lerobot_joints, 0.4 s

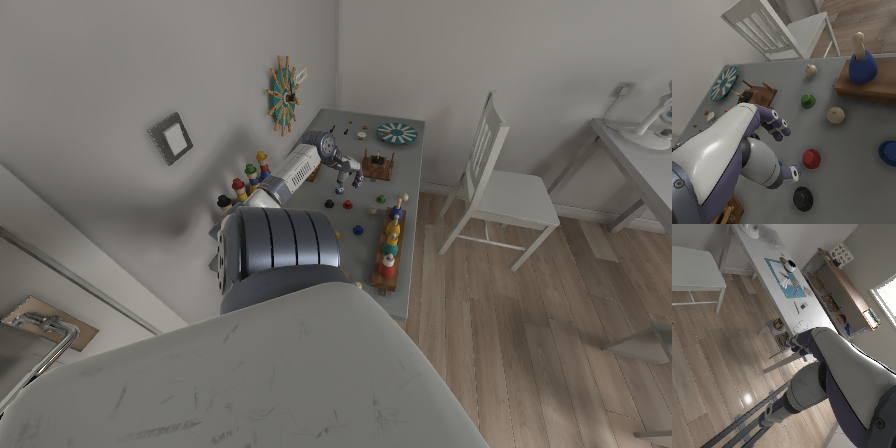R joints 110 4 -83 69 -108 90 -116, 621 66 1240, 0 0 -100, 100 0 0, 96, tips 15 -12 123, 21 106 124, 4 106 125, -13 107 122, -28 104 102. L joints -22 46 49 84 60 -67 -21, 344 701 864, -1 0 -100, -95 -30 1, 44, tips 15 -17 125, 24 -76 126, 7 -76 125, -10 -40 66, -22 -39 60. Torso joints 725. Base. Head 71 48. Camera 76 74 1435, 22 63 -75, 94 -33 0
{"right_j1.pos": 110.5, "right_j2.pos": 4.0, "right_j3.pos": -82.6, "right_j4.pos": 69.3, "right_j5.pos": -107.6, "right_j6.pos": 89.8, "right_j7.pos": -115.7, "right_grip.pos": 100, "right_thumb_x.pos": 14.9, "right_thumb_y.pos": -12.0, "right_thumb_z.pos": 123.1, "right_index_x.pos": 21.1, "right_index_y.pos": 105.6, "right_index_z.pos": 124.2, "right_middle_x.pos": 3.9, "right_middle_y.pos": 106.3, "right_middle_z.pos": 125.3, "right_ring_x.pos": -12.6, "right_ring_y.pos": 106.7, "right_ring_z.pos": 121.6, "right_little_x.pos": -28.1, "right_little_y.pos": 104.4, "right_little_z.pos": 102.2, "left_j1.pos": -22.0, "left_j2.pos": 46.1, "left_j3.pos": 48.9, "left_j4.pos": 84.1, "left_j5.pos": 59.9, "left_j6.pos": -66.5, "left_j7.pos": -20.9, "left_grip.pos": 45, "left_thumb_x.pos": 15.5, "left_thumb_y.pos": -17.3, "left_thumb_z.pos": 124.7, "left_index_x.pos": 23.7, "left_index_y.pos": -76.2, "left_index_z.pos": 125.7, "left_middle_x.pos": 6.6, "left_middle_y.pos": -75.9, "left_middle_z.pos": 125.3, "left_ring_x.pos": -10.2, "left_ring_y.pos": -40.1, "left_ring_z.pos": 66.3, "left_little_x.pos": -21.7, "left_little_y.pos": -38.8, "left_little_z.pos": 59.7, "t1.pos": 725.3, "forward.pos": 0.0, "left.pos": 0.0, "turn_left.pos": 0.0, "pan.pos": 70.6, "tilt.pos": 48.3}

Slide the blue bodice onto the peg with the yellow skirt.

{"right_j1.pos": 110.5, "right_j2.pos": 4.0, "right_j3.pos": -82.6, "right_j4.pos": 69.4, "right_j5.pos": -107.6, "right_j6.pos": 89.8, "right_j7.pos": -115.7, "right_grip.pos": 100, "right_thumb_x.pos": 14.9, "right_thumb_y.pos": -12.0, "right_thumb_z.pos": 123.1, "right_index_x.pos": 21.1, "right_index_y.pos": 105.6, "right_index_z.pos": 124.3, "right_middle_x.pos": 3.9, "right_middle_y.pos": 106.3, "right_middle_z.pos": 125.3, "right_ring_x.pos": -12.6, "right_ring_y.pos": 106.7, "right_ring_z.pos": 121.6, "right_little_x.pos": -28.1, "right_little_y.pos": 104.3, "right_little_z.pos": 102.2, "left_j1.pos": -14.8, "left_j2.pos": 51.5, "left_j3.pos": 45.9, "left_j4.pos": 62.8, "left_j5.pos": 66.2, "left_j6.pos": -62.0, "left_j7.pos": -36.8, "left_grip.pos": 46, "left_thumb_x.pos": 15.5, "left_thumb_y.pos": -17.0, "left_thumb_z.pos": 124.8, "left_index_x.pos": 23.8, "left_index_y.pos": -76.5, "left_index_z.pos": 125.8, "left_middle_x.pos": 6.6, "left_middle_y.pos": -76.8, "left_middle_z.pos": 124.9, "left_ring_x.pos": -10.3, "left_ring_y.pos": -40.0, "left_ring_z.pos": 66.2, "left_little_x.pos": -21.4, "left_little_y.pos": -38.7, "left_little_z.pos": 59.8, "t1.pos": 725.3, "forward.pos": 0.2, "left.pos": -0.1, "turn_left.pos": 0.0, "pan.pos": 70.5, "tilt.pos": 48.3}
